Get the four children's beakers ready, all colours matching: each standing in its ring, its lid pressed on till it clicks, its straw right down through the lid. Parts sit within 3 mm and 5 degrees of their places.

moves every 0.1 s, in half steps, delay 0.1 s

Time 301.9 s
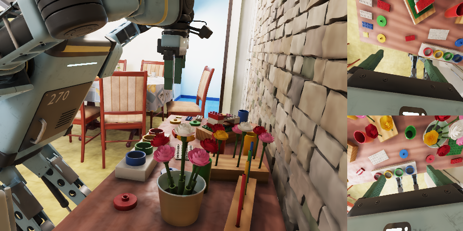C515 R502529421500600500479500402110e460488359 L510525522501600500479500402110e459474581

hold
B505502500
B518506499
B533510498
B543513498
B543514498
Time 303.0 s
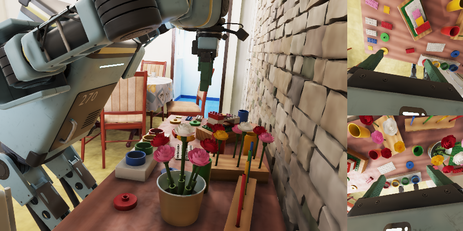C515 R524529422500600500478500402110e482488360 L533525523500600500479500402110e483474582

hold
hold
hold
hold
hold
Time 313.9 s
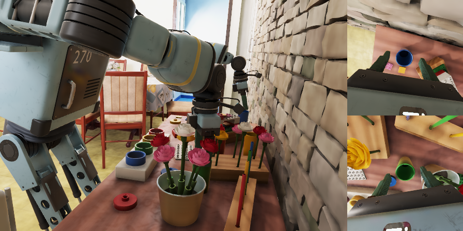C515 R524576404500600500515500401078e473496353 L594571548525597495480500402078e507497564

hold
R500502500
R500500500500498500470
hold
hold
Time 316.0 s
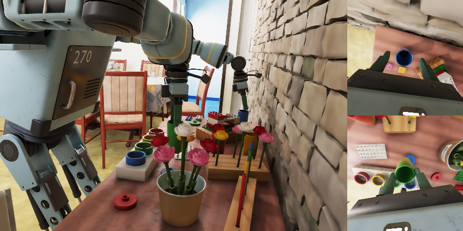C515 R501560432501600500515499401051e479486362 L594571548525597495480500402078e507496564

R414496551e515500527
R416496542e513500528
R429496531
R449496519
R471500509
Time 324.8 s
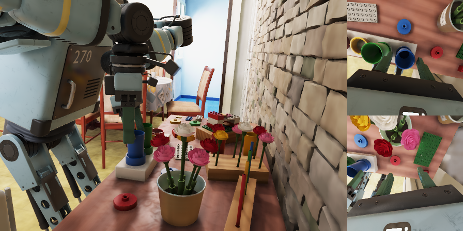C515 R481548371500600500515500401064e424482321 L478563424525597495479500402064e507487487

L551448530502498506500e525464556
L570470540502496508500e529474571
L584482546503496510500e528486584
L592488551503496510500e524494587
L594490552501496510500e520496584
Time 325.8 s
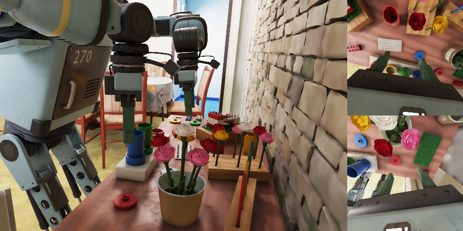C515 R481548371500600500515500401064e424482321 L520552447510600498485500401078e516481522

L592490551503496510500
L587496548500496508500
L576516540500496508500e500512515
L558540533502498506500
L536568520
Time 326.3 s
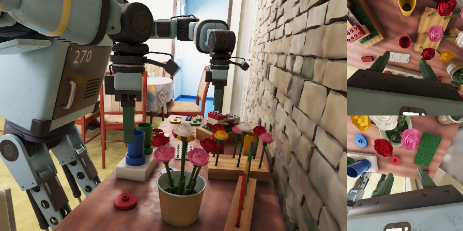C515 R481548371500600500515500401064e424482321 L543553459501600500488500401078e516484531

L517584510
L505576503
L502558499500500500500
L499532498
hold
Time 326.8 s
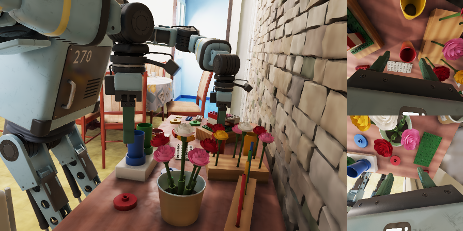C515 R481548371500600500515500401064e424482321 L547571461500600500489500401078e516495529

hold
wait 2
L499504496e500494494
L497508490
L497514488
L498520492
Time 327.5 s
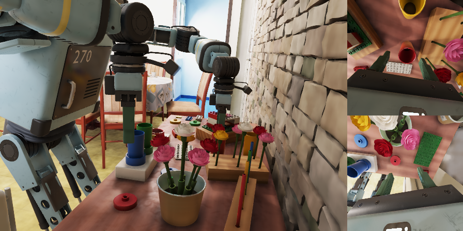C515 R481548371500600500515500401064e424481321 L546572460500600500489500401078e516494527

L499524498
L500526500
L500522500
L500512500
L500504500
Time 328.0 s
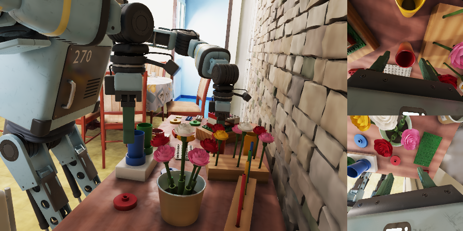C515 R481549371500600500515500401064e424482321 L546578459500600500489500401078e516498525

L500502500
L500502500500500500470
hold
hold
hold
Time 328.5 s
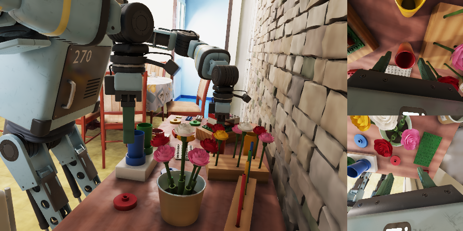C515 R481548371500600500515500401064e424482321 L546579459500600500489500401064e516499525

hold
hold
L500494500500500500496
L496472501
L491450504
L468440512
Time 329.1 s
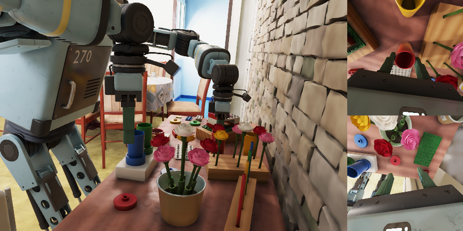C515 R481549371500600500515500401064e424482321 L546577459500600500489500401051e516498526

L441446521e501458545
L419460531e498464554
L402476538e494476557
L395482540e491482554
L393484540e490486548
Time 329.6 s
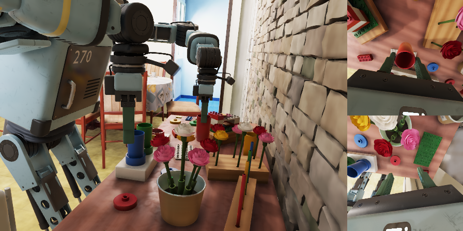C515 R481548371500600500515500401064e424482321 L530564465501600500488500401051e516489539

L393484540e488488542
L393488540e491492537
L395488540e492496531
L398492539e493500522
L417492530501500502500e495498514
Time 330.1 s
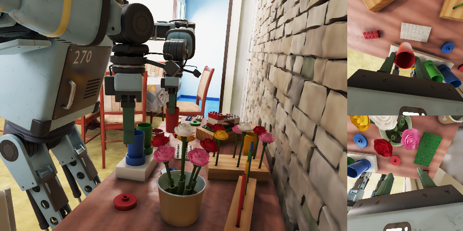C515 R481549371500600500515500401064e424482321 L501561476501600500488500401051e513486550

L440496522
L468498512
hold
hold
hold
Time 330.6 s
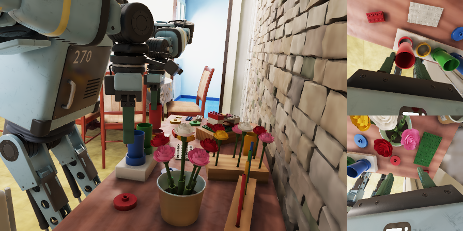C515 R481549371500600500515500401064e424482321 L488560481500600500488500401051e512486552

L504506499
L508514500
L509524502
L504530501
L501532502
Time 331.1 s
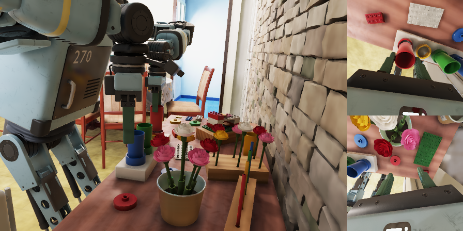C515 R481548371500600500515500401064e424482321 L489563481500600500489500401051e512489552

L500528500
L500518500
L500510500
L500506500
L500502500500500500513
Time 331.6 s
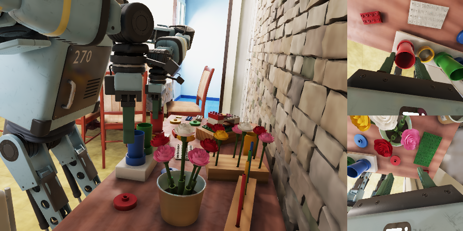C515 R481548371500600500515500401064e424482321 L489569482500600500488500401051e512492552

hold
hold
hold
R499504502 L500496500
R495520514500502500500 L502476499
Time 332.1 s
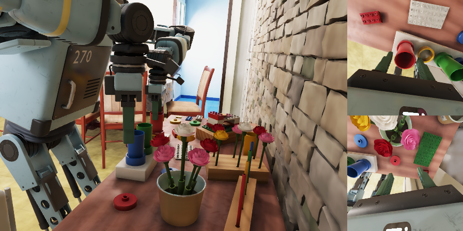C515 R481549371500600500515500401064e424482321 L489569482500600500488500401064e512492552

R492542525500502500472 L508454498500500500514e499464504
R489564536500504500500 L527444493499500498500
R485580545500506500500 L548446487499500496500
R484584541500506500500 L574466481500500494500
R490582532 L593484476500500492500
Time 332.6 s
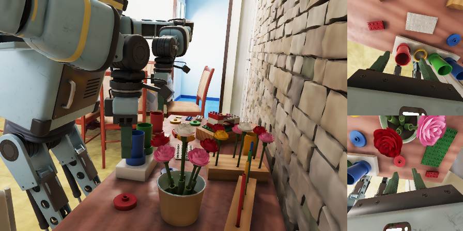C515 R478564380500600500511500401036e431486323 L497557480502600500488500401078e512485553

R494586516 L603498473500500492500e506492484
R497590505e526536512 L606502472497500490500e507494480
R500576500e519528510 L606502472497500490500e508500475
R500556500 L606500472499500490500e509502471
R500530500 L606502472499500490500e509504465
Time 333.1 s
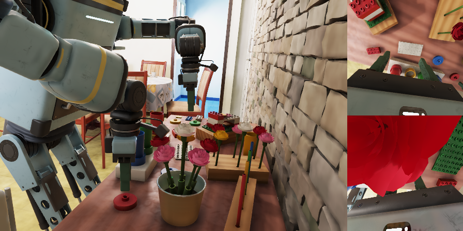C515 R477586383500600500510500400036e440496326 L527556472511599499489500401078e514483547

L606502472499500490500e509506463
L606500472497500490500e508506459
L606502472497500490500e509510454
L606502472499500488500e507512449
L606502472499500488500e508516442
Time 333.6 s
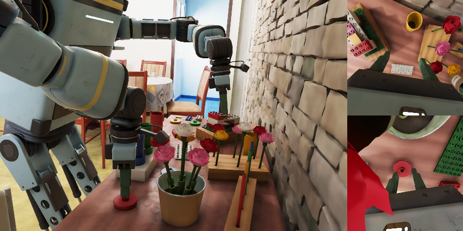C515 R477588383500600500510500401036e440497326 L553556465517598498489500401078e516484538

L602504472499500490500e504516437
L593514476500500492500e501524434
L576530480500502492500e497532441
L554552486498502492500e497540449
L529564492
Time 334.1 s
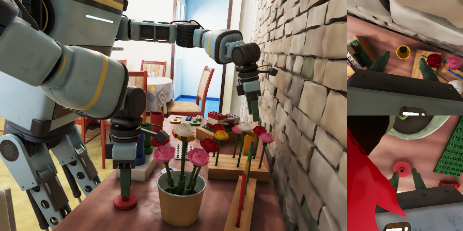C515 R477587383500600500510500400036e440497326 L576561459524597497488500401078e517490521

L511552495
L501530498
hold
L500502500
hold
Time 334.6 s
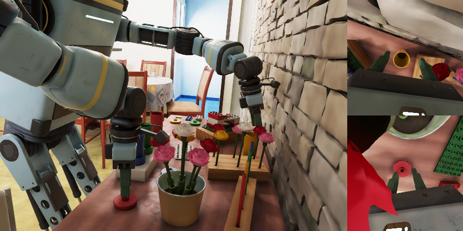C515 R477587383500600500510500401036e440497326 L579570458526597497488500401078e516497516

L498502501
L493506504
L488514509
L488524509
L491530506
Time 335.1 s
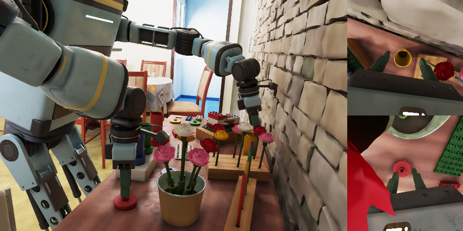C515 R477587383500600500510500401036e440497326 L577572459526597497488500401078e516497518

L495536503
L498538501
L500532500
L502520499
hold
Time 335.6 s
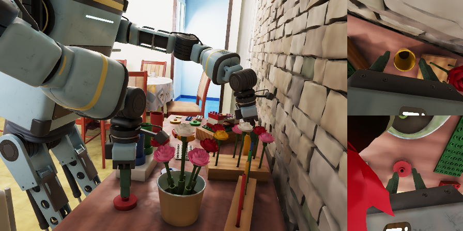C515 R477587383500600500510500401036e440497326 L577581460526597497488500401078e515503517

hold
hold
L500500500500500500470
hold
hold
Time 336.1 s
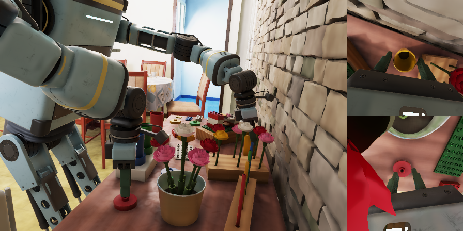C515 R477587383500600500510500401036e440497326 L577582460526597497488500401061e515503517

hold
L500486500
L500464500
L492442500500498500495e509458520
L476432502e508448531
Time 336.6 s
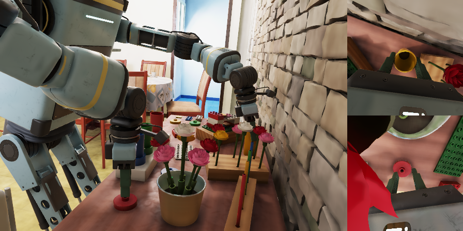C515 R477587383500600500510500401036e440497326 L576575460526597497489500401051e516499519

L451436502e507450544
L426446503e503454553
L408464503e501464551
L402460503e499464544
L400464503501500502500e497468536
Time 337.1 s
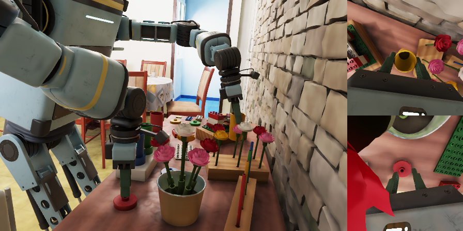C515 R477587383500600500510500401036e440497326 L556561460527596497489500401051e517487532

L399464501e496470526
L401464501e495472522
L399462501e496472516
L400464503e496474509
L399464501e497474505
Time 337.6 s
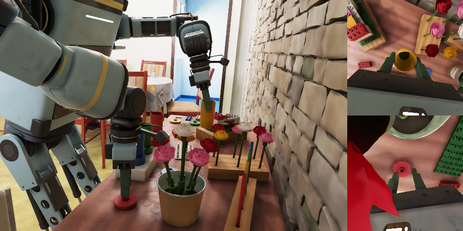C515 R477587383500600500510500401036e440497326 L532552461526596497489500401051e516480537

L401462499e498474494
L401462499e499474488
L401470501e499478482
L407480501e499484473
L411504500e504498466
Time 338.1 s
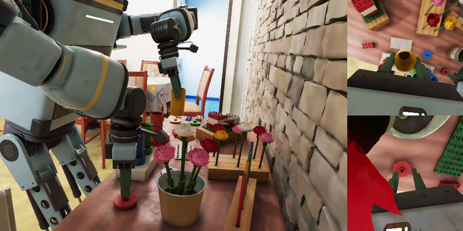C515 R477587383500600500510500400036e440497326 L506543462526596497488500401051e515474536

L418528501e505514457
L432552501e507532457
L453572502e506548461
L469576502e508552473
L480564501e503546481
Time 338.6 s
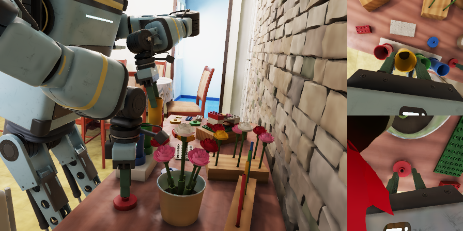C515 R477587383500600500510500401036e440497326 L488555462526597497489500401051e516479525

L487540499e501528487
L496518499
hold
hold
R497504505 L498506501
R497508511 L496516501
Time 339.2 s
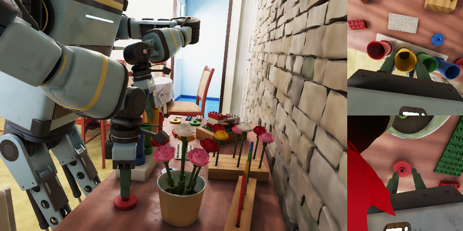C515 R477587383500600500510500401036e440497326 L486562462526597497489500401051e517486522

R497512511 L498526501
R498514509 L500530500
R497516505 L498532501
R499518502 L500528500
R499520502 L500520500
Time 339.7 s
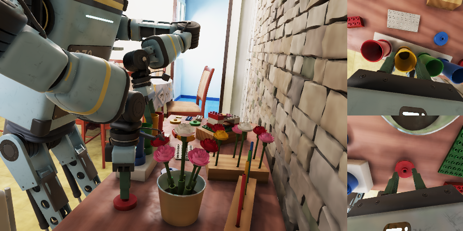C515 R476591385500600500510500400036e442499328 L486569462526597497489500401051e516491521

R499520502 L500512500
R500514500
R501510498
hold
R500502500
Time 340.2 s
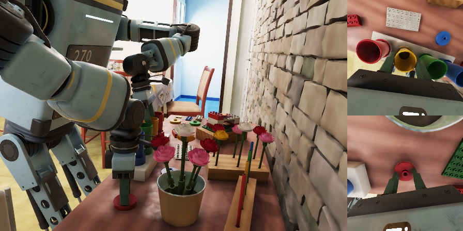C515 R476595386500600500510500400036e443501329 L486571462526596497489500401051e516493521

R500500500500500500477 L500506500501500502513
hold
hold
R500500500500500500494
R500496500 L500494500
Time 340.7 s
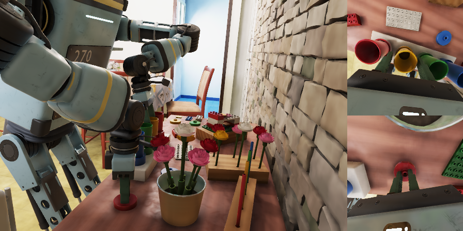C515 R476595385500600500510500400016e443501329 L486572462525597498489500401064e516493521

R500474500 L500472500e502476501
R502446499 L502450501e502460506
R500420500 L509436512e503450526
R501404502 L519434526501500502472e500450549
R502400506 L531454548501500504500e498460581
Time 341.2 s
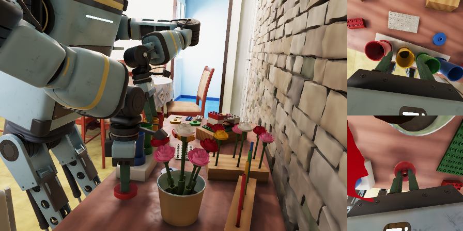C515 R476582385500600500510500401016e439494326 L487561464525597497489500401064e517483526

R503402512 L541476564500500506500e489472602
R507420535502502501500 L549498578500500508500
R511440559 L549510586502500508500
R515454581502500501500e574476539 L547516593502500508500
R516462595e587476548 L543516596500500508500
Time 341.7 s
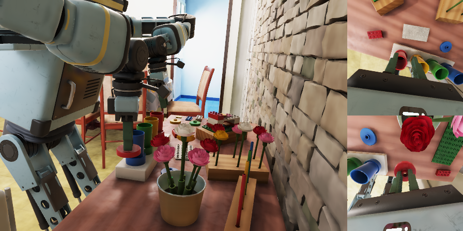C515 R477562392500600501509501400016e442487327 L498558481520598498488500401036e512480551

R518476603504500499500e590488561 L538522598500500508500
R517492605506500500500e588500570 L531530597502500508500
R517498607e586504577 L526534594502500506500
R517500607504500501500e580508585 L520538594502500506500
R518500609504500499500e573508589 L515538597502500506500
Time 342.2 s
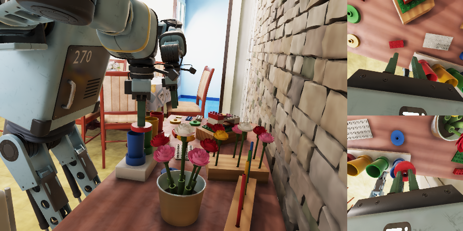C515 R482556422499600504510504401016e471485349 L508565509513599498488500401036e493484584

R518500609506500498500e563508591 L509540599500500508500e421530568
R516502610506500500500e555512593 L503542598500500508500
R518498609 L501538599502500506500
R520498608504500499500 L496538598502500506500
R519500607506500498500 L493540599502500508500
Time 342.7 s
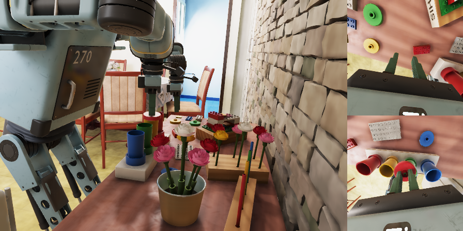C515 R487556451499600508509508401016e485487375 L510576536506600499488500401036e471490600

R517500605 L488542596502500508500
R516500601504500499500 L484540591502500506500
R513498583504500501500 L486536572501500504500
R511500559 L488528551501500504500
R508500529 L494516524
